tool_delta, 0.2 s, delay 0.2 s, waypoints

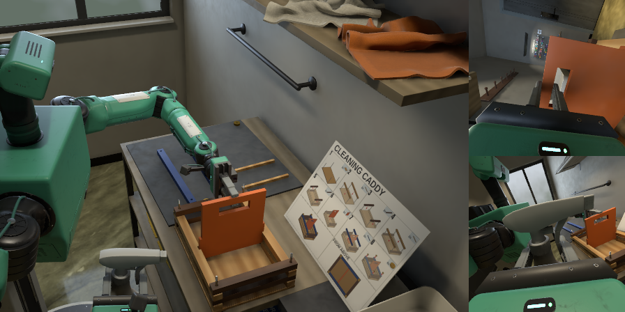R -192 706 613, -18 1 98, 97 17 18, 51. L 20 801 960, 38 0 -92, -1 100 0, 22. Base. Camera 1018, 2 57 82, 100 -3 0

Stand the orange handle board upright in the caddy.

R500500501500500500495 L501499498502500502478 B500500500
